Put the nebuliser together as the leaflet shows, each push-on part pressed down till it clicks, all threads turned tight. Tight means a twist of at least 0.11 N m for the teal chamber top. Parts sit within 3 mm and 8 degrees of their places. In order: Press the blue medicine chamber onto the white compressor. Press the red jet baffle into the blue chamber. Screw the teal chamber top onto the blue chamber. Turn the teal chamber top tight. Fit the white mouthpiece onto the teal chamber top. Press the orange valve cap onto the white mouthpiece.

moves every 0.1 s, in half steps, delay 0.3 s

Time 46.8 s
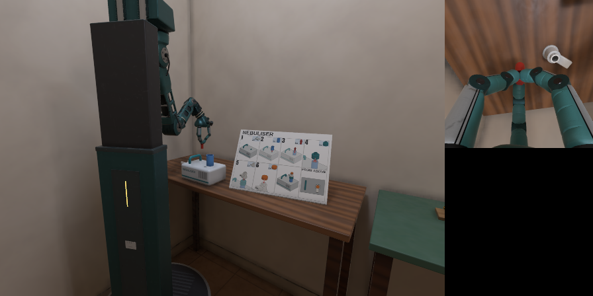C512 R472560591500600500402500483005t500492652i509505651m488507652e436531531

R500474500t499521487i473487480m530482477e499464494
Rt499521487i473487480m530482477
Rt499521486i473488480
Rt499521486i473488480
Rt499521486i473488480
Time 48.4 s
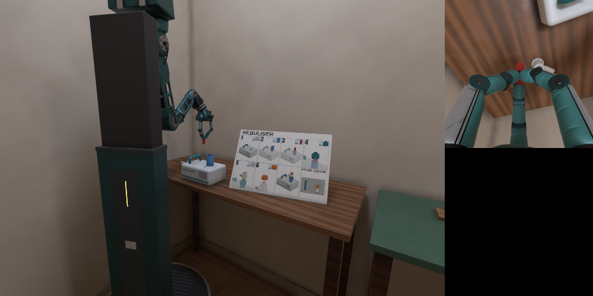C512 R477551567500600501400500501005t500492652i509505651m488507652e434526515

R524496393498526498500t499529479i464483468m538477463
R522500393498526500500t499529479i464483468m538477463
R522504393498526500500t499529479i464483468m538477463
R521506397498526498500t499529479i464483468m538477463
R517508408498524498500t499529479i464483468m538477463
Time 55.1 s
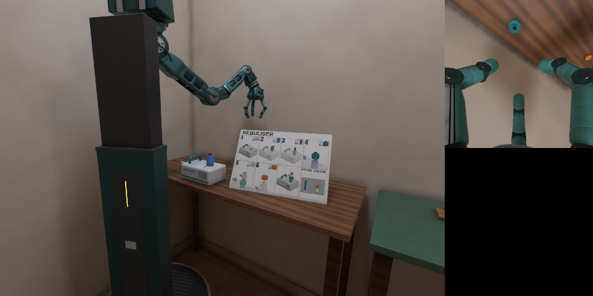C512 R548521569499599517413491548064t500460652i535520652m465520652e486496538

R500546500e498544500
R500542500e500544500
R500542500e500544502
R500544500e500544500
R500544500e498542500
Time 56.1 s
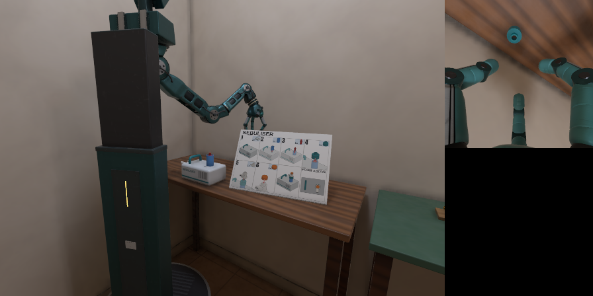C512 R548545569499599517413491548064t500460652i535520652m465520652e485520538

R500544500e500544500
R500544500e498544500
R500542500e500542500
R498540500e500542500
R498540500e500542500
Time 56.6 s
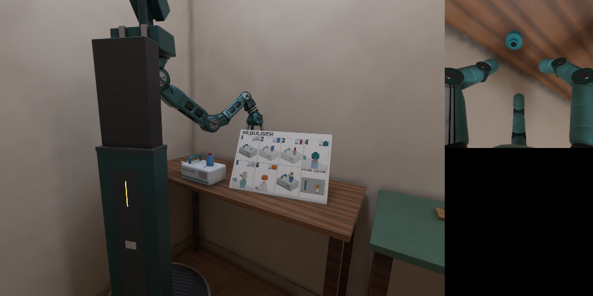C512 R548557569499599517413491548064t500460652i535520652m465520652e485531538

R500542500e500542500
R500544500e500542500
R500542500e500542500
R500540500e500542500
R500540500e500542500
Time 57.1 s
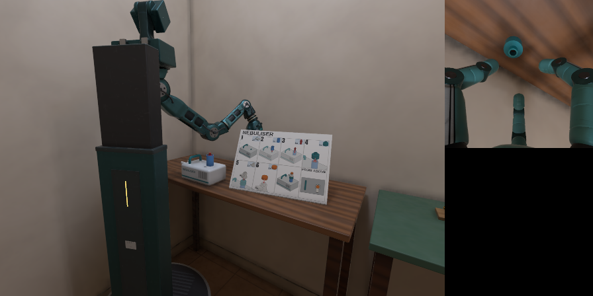C512 R548568569498599517413491548064t500460652i535520652m465520652e485542538

R500538500e500540502
R500532500e502538502
R500522500e503528503
R500512500e502516502
hold
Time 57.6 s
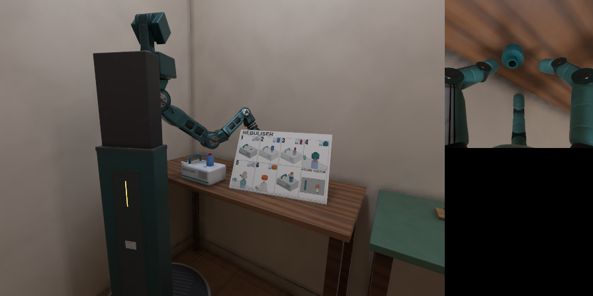C512 R548578569499599517413491548064t500460652i535520652m465520652e486553538

hold
hold
R507508505502502500500
R514516509
R517520513503502497500
R515518511505502495500
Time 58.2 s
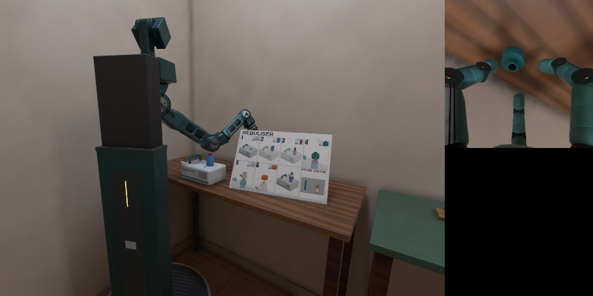C512 R549580570499599517413490548064t500460652i535520652m465520652e486555538

R508512507503502497500
hold
hold
hold
R502504500499500504500t500502500i498499500m503498500
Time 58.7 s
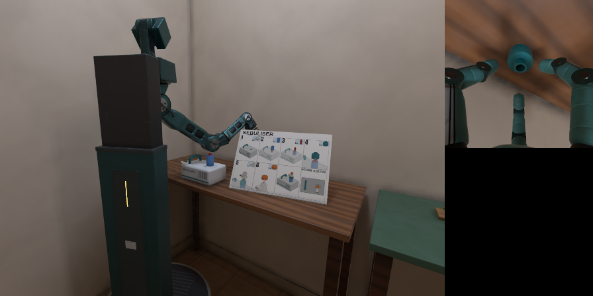C512 R552583572501598520414491549064t500460652i535520652m465520652e486555538

R502506502498498511500t500509498i490494497m511494497
R503514503496498521500t500503499i497498499m504498499
R503526503494498530500t500499501i502501501m498501501
R503538503494498530500t500496501
R502546502495498524500
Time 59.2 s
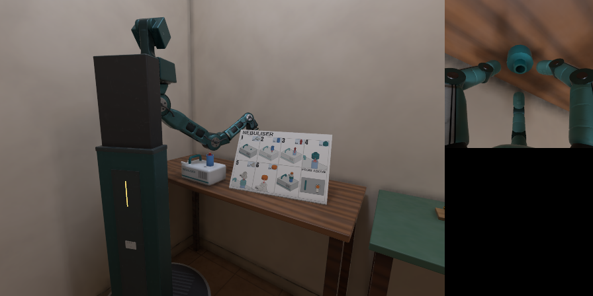C512 R552585572493598518414484549050t500465651i529517651m472516651e489551539

R500542500497498515500
R500530500
R498516500
hold
hold
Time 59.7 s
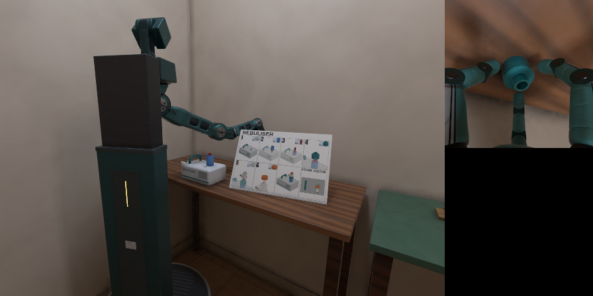C512 R552595572474596514418470548060t500462652i533519652m467519653e495539540

hold
Rt500502500i498499500m503498500
Rt500504500i496498500m505497500
Rt500504500i496498500
Rt500504500i496498500m505497500
Rt500504500i496498500m505497500
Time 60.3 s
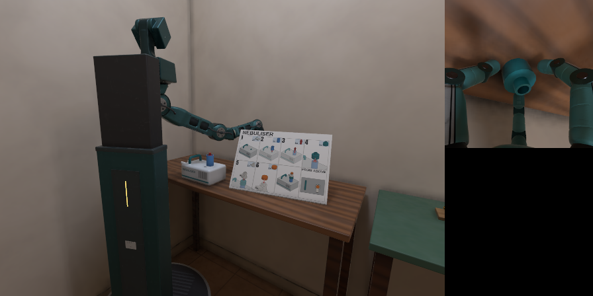C512 R552595572475596514417471548057t500463652i532519652m469518653e495540540

Rt500504500i496498500m505497500
Rt500504500i496498500m502499500
Rt500502499i497498499m504498498
Rt500505498i492495497m509495496
Rt500509497i487493495m514492494
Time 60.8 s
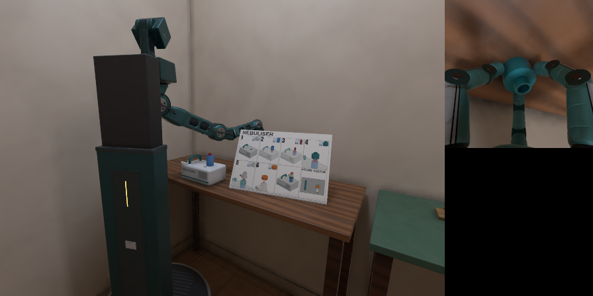C512 R552596572475596514417471548045t500468653i527516653m475515653e495540540

R500498500t500510497
R500488500
R500474502500496500500m512493495
R495460505500486500500
R488450511500478500500
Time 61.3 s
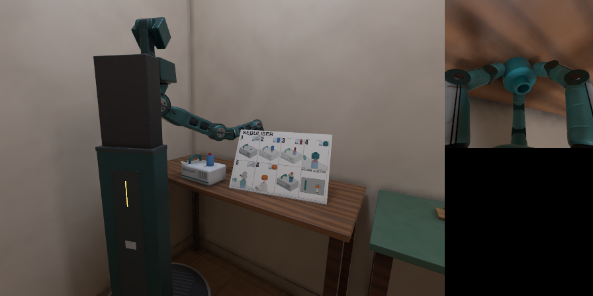C512 R552595572475596514417471548042t500469652i526515652m476514652e495540540

R476458520500472500500
R469470525500470500500
R472484522500476500500
R481492516500484500500
R490500508
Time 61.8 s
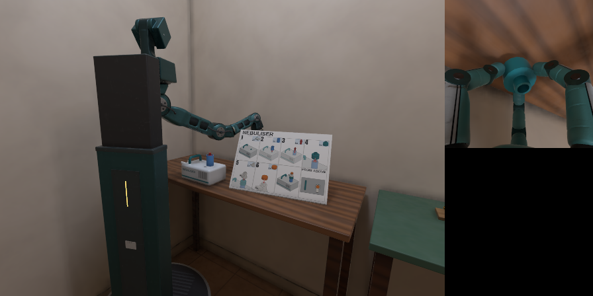C512 R547585576473596509409471531042t500469652i526515652m476514652e493541542

hold
hold
hold
R500496500
R500490500e500490500
R500482500e500480498
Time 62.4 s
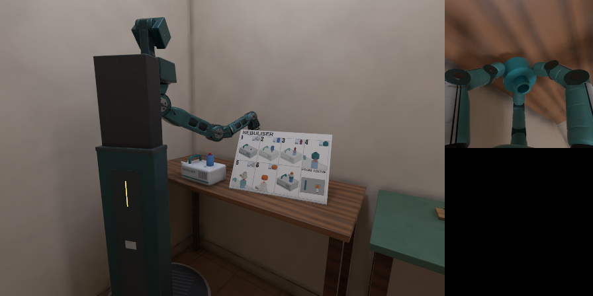C512 R545584578472596507407471525042t500469652i526515652m476514652e492542544

R500472500e500470498
R500464498e500464498
R500456500e502456500
R500448500e502452500
R500444500e502450502
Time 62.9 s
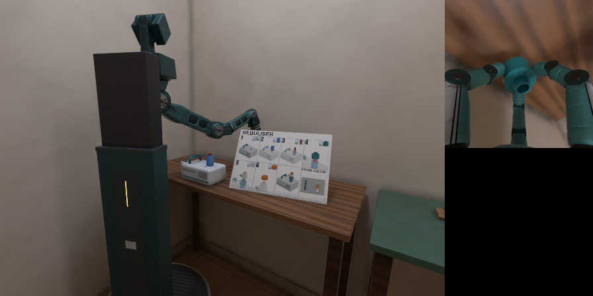C512 R545577578472596507407471525042t500469652i526515652m476514652e492536544

R500450500e502454500
R498456500e500458500
R498458500e500458500
R500456500e500456500
R500458500e500456500
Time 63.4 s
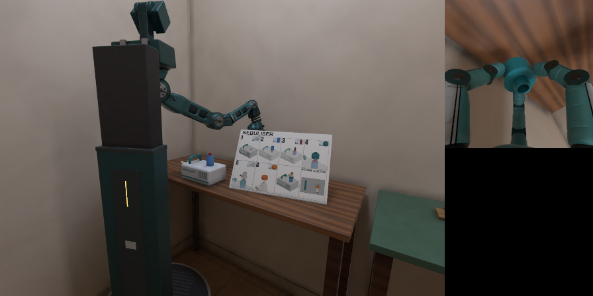C512 R545565578472596507407471525042t500469652i526515652m476514652e492524544

R500458500e500456500
R500456500e500456500
R500456500e500458500
R500458500e500460498
R500462500e500460498
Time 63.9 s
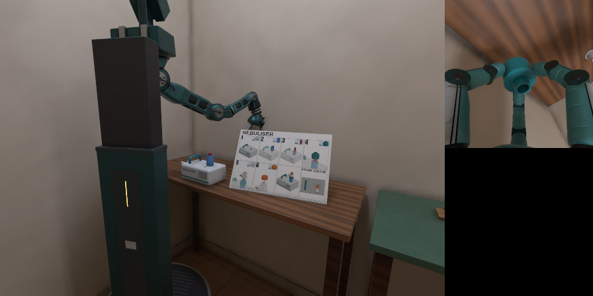C512 R545552578472596507407471525042t500469652i526515652m476514652e492512544

R500460500e500458498
R498456498e500458500
R498454498e500458500
R500458500e500458500
R500458502e502458500
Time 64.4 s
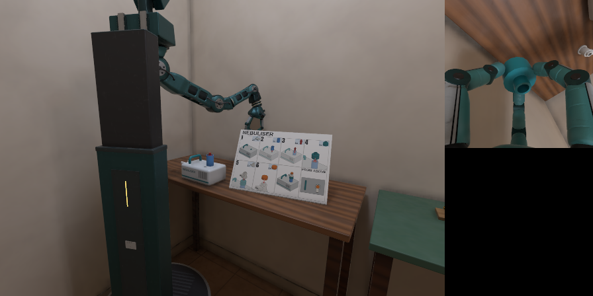C512 R545541578472596507407471525042t500469652i526515652m476514652e492501544

R500462500e500460500
R500460500e500458498
R500458500e500456500
R500454500e500456500
R500456500e500458500
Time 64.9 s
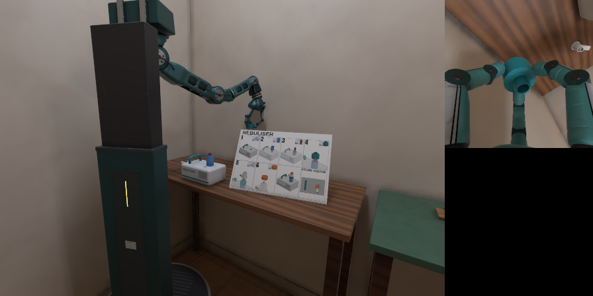C512 R545530578472596507407471525042t500469652i526515652m476514652e492490544

R500462500e500460498
R498472500e498464498
R498482500e498476498
R500492500i488492495m511493496
hold
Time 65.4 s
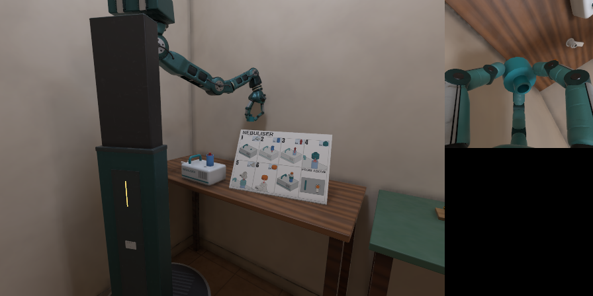C512 R545521578472596507407471525042t500469652i526515652m476514652e492480544

hold
hold
hold
hold
B496500500
B488500500
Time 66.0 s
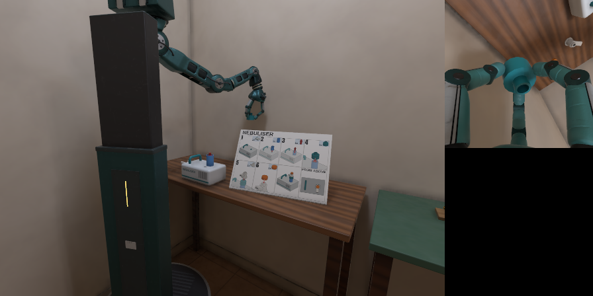C512 R545520578472596507407471525042t500469652i526515652m476514652e492478544

B477500500
B466500500
B456500500
B448500499
B441500499
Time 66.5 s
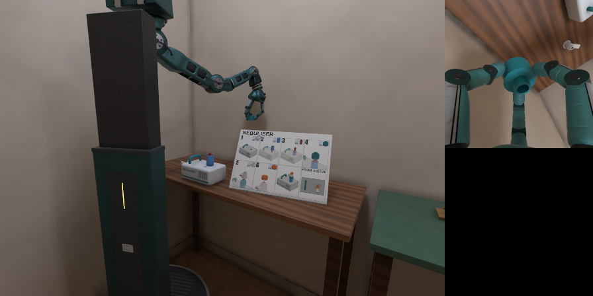C512 R543521569472596507407471525042t500469652i526515652m476514652e490478535

B436500499
B432500500
B431500499
B430500499
B431500499
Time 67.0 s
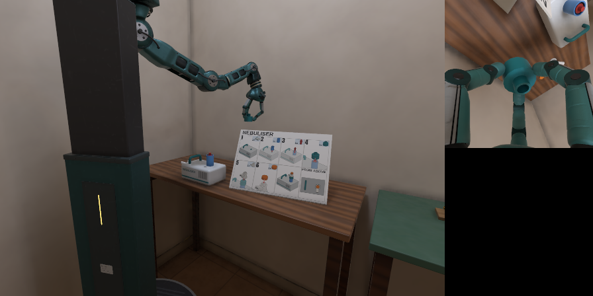C512 R536520539472596507408471525042t500469652i526515652m476514652e483478505

B434500500
B439500500
B445500499
B453500499
B463500500
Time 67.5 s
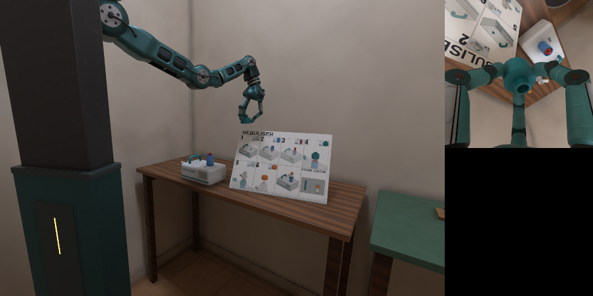C512 R528520504472596508408471525042t500469652i526515652m476514652e475478470

B473500500
B483500500
hold
hold
R499504506 B500500500
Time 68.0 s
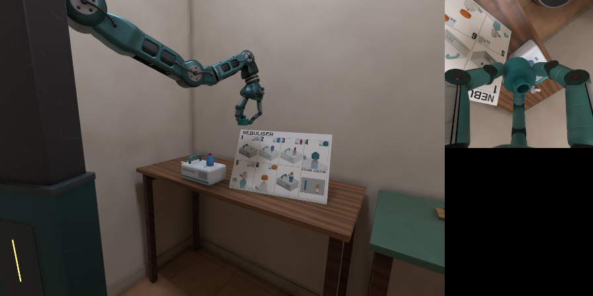C512 R524520486472596508408471525042t500469652i526515652m476514652e471478453

R492510510500494500500i489492496m511492496
R480516513500486500500i489492496m511492496
R464530524500474500500i489492496m511492496
R449546540500464500500i489492495m511492495
R440558552500456500500i489492495m511492495
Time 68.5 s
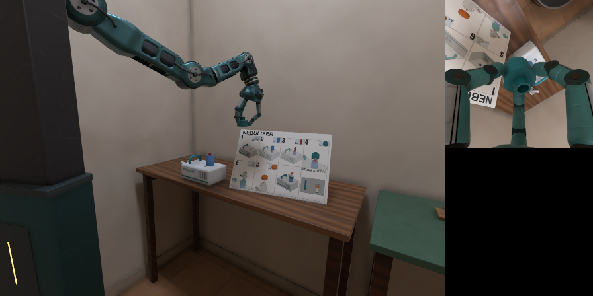C512 R521523489472596505406471519042t500469652i526515652m476514653e469480453

R437560557500452500500i489492495m511492495
R435560556500450500500i489492496m511492496
R434560554500450500500i489492496m510492496
R434558552500450500500i489492496m510492496
R434558554500450500500i489492496m511492496
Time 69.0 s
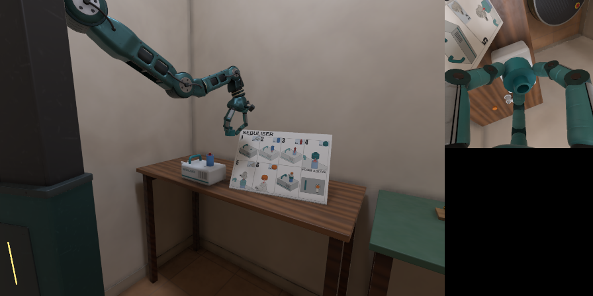C512 R507536501472596494406471483042t500469652i526515652m476514652e459489458

R436556553502452500500i489492496m511492496
R441550550502456502500i489492495m511492495
R457538536500468502500i489492495m511492495
R474524522500480500500i489492495m511492495
R488510511502490500500i489492496m510492496
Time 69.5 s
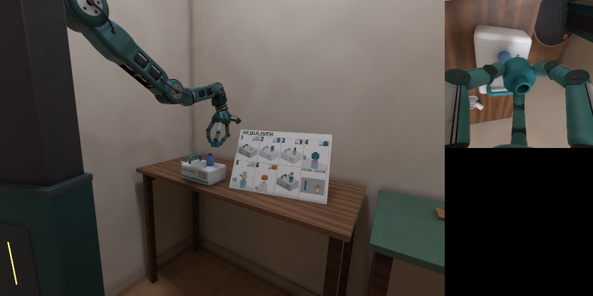C512 R489552515477596482424470442042t500469652i526515652m476514653e449493463

Ri489492496m510492496
Ri489492496m510492496
Ri489492495m510492495
Ri489492495m510492495
R498508500503500497500i489492496m510492496
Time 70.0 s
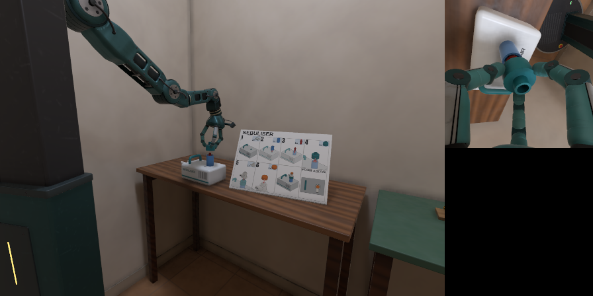C512 R487554517478596481428471437042t500469652i526515652m476514653e447493465

R496516499505500497500i489492496m510492496
R496526499i489492496m510492496
R498528500i489492496m511492496
R500528500i489492496m510492496
R500520500500502500500i489492496m510492496
R500510500500510500500i489492496m510492496
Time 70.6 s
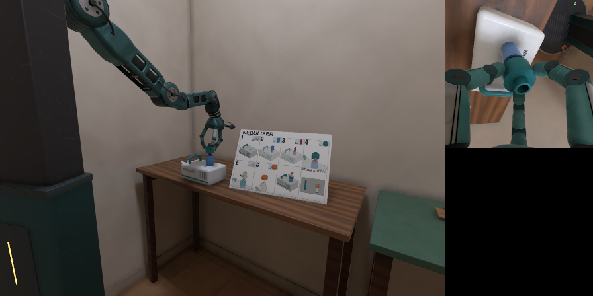C512 R486558517480596483428473436042t500469652i526515652m476514652e446495463

R500502500500522500500i489492496m511492496
R502502500500544500500i489492496m511492496
R502502500500564500500i489492495m511492495
R502502500500578500500i489492495m511492495
R502502498500586500500i489492495m511492495
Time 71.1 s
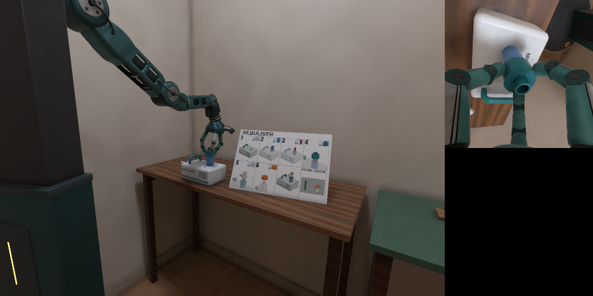C512 R486562517478596485421473445042t500470652i526515652m476514653e446495464

R503500497500588500500i489492496m510492496
R503500497498588502500i489492496m510492496
R502500498498590502500i489492496m510492496
R502500498498590502500i489492496m510492496
R502500498500588502500i489492496m510492496
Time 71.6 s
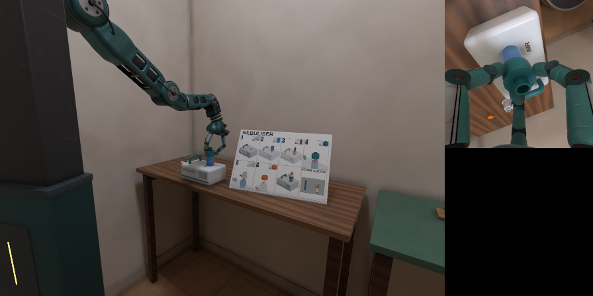C512 R487562517473596507406472519042t500470652i526515652m476514653e446494464

R502500498500588502500i489492496m510492496
R502500498500590502500i489492495m510492495
R502500498500590502500i489492495m510492495
R500500498500590500500i489492495m510492495
R500500498500590500500i489492496m510492496
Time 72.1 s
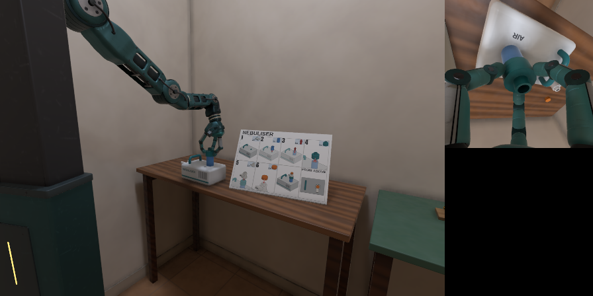C512 R487562517483596523443471577042t500470652i526515652m476514653e447493465

R500500498500590502500i489491496m510492496
R500500498502590502500i489492496m510492496
R500500500502590500500i489491496m510492496
R500500500502588500500i489491496m510492496
R500500500502588502500t500510496i489491495m510492495
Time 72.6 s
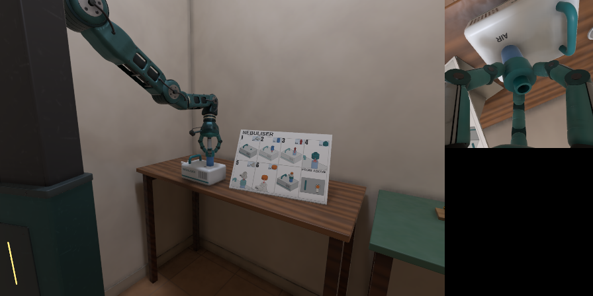C512 R487562516508596528524471593042t500470652i527515652m476514653e447493464

R500502500502590502500i489491495m510492495
R500502502502590502500i489491495m510492495
R500500502502590500500i489491496m510492496
R500500502502590500500i489491496m510492496
R500500502502590500500t500510497i489491496m510492496
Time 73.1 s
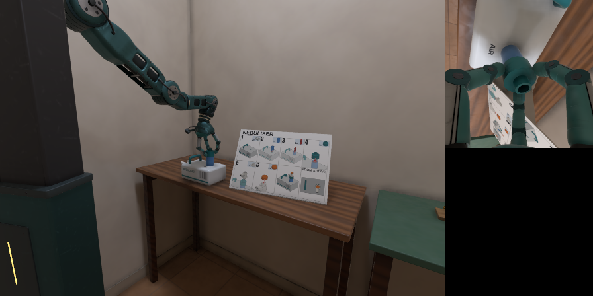C512 R486562516526596514583470546042t500469651i526515652m476514653e447494464

R502500502502590502500i489491495m510492495
R502502502502590500500i489491495m510492495
R502500502502590500500i489491496m510492495
R502500502502590500500i490491496m510492496
R502502502502590500500i490491496m510492496
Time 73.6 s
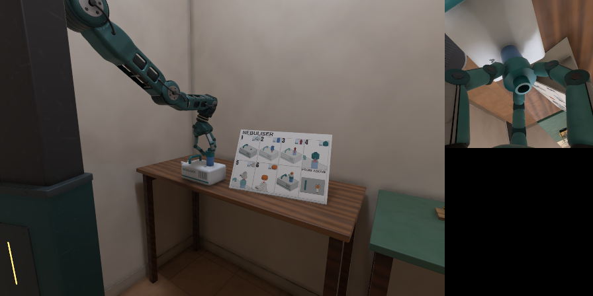C512 R486562516529596493593470479042t500469652i526515652m476514653e446494464

R502502502502590500500i490491496m510492496
R504500501502588498500i490491496m510492495
R504500501502588498500i490491496m510492495
R504502501500590498500i490491496m510492495
R504502501500590500500i490491496m510492495
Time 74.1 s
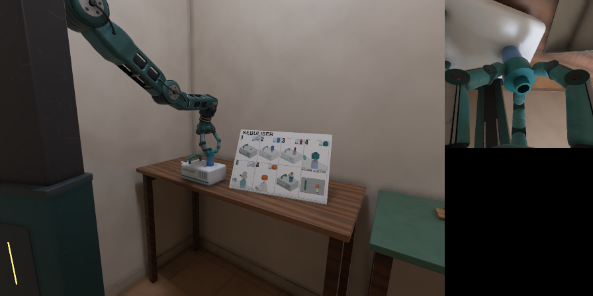C512 R486562517515596474549471418042t500469652i526515652m476514653e447493465

R504502499502582500500i490491496m510492495
R504500499502574498500i490491496m510492495
R502500500500554498500i490491496m510492495
R502502500500534498500i490491496m511491495
R502500500500516500500i490491496m510491496
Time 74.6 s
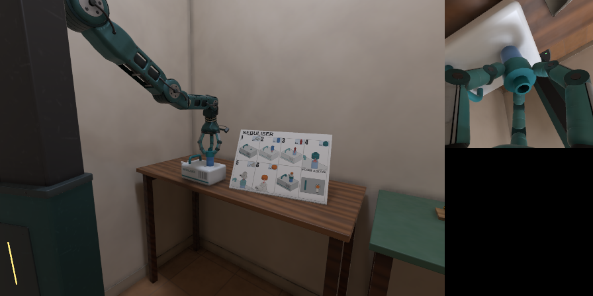C512 R486563517493596472477471407042t500469652i526515652m476514653e447493465

R500500500500506500500i490491496m510491496
Ri490491496m511491495
Ri490491496m511491495
Rt500507498i492493497m508493497
Rt500502499i497498499m503498499
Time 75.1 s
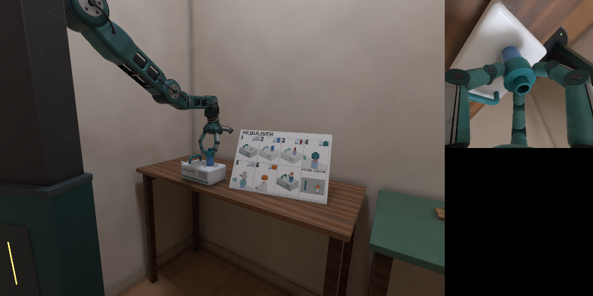C512 R486563517487596474457471415042t500470652i526515652m476514653e447493465

R500498500t500499500i501500500m499500500
R500500500t500499500m499501500
R500502500500498500500t500499500i501501500m498501500
R500500500500490500500t500498500i502501500m498501500
R500500500500478500500t500494500i505503500m494503500
R500500498500456500500t500494501i505503500m493504500
R498500498500436500500
R498500498498422500500t500499500
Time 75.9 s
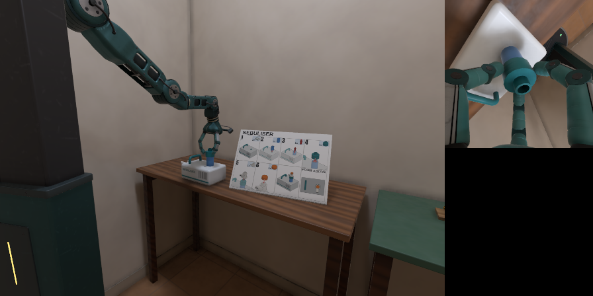C512 R486563517489596473461471413049t500466652i529517652m473516653e447493465

R498500500498416500500
R498498500500412500500
R498498500500410502500
R498500498500412502500
R499500496500412500500
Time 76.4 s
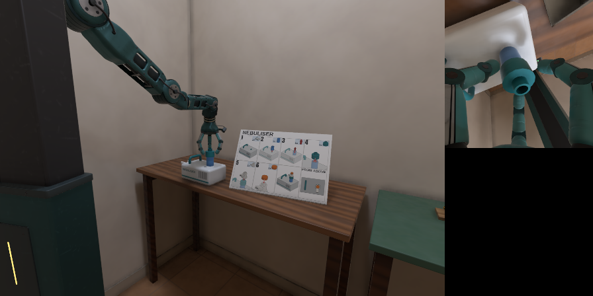C512 R486563517507595471521470407060t500462652i533519652m467519653e447493465

R499500496500410500500
R497500497498410500500
R497500497498412500500
R499500496498412500500
R501500496498412502500
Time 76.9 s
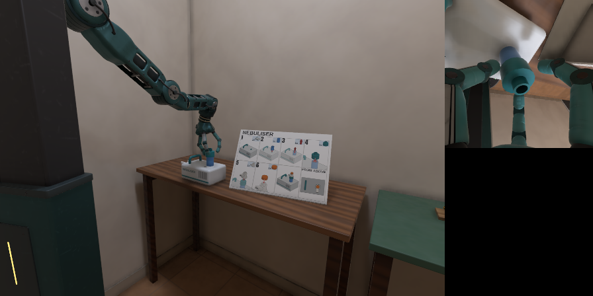C512 R486563517526595485582470451060t500462652i533519652m466519653e446494464

R501500496500412502500
R502500498500412500500
R500500498500412500500
R500498498498410500500
R502500498498410500500
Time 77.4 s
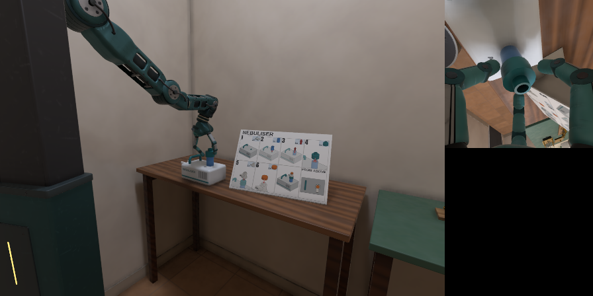C512 R487563516528595510590470533060t500462652i533519652m466519653e447494464

R504500499498412500500
R504500499500412500500
R502500500500412500500
R502500498500412500500
R502498500500410498500
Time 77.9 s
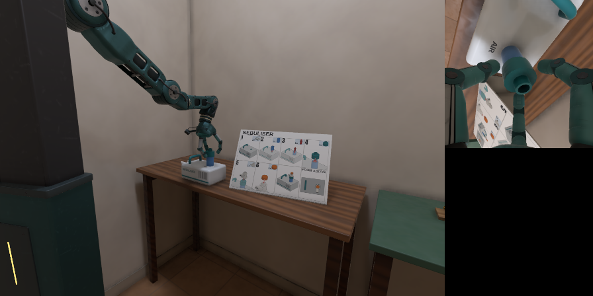C512 R487563516512596527538471588060t500462652i533519652m466519653e447493464

R502500502500410498500
R502500502500410500500
R502500502500412500500
R502500502500412500500
R501500504500412498500
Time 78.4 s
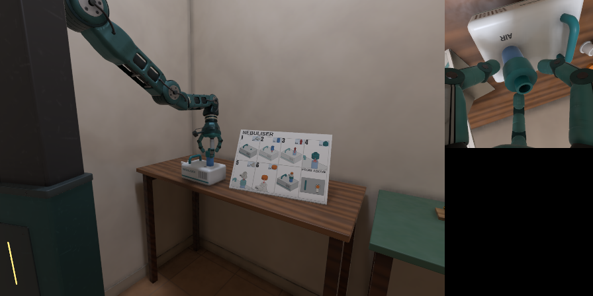C512 R487563516491596528470471591060t500462652i533519652m466519653e447493464

R503500503500418498500
R501500504500428500500
R500500502500446500500
R500498502500466498500
R500500500500484500500
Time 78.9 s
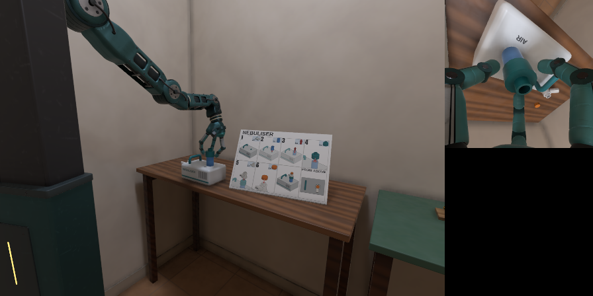C512 R487563516474596513415471544060t500462652i533519652m466519653e447492465

hold
hold
hold
Rt500504500i496498500m505497499
hold
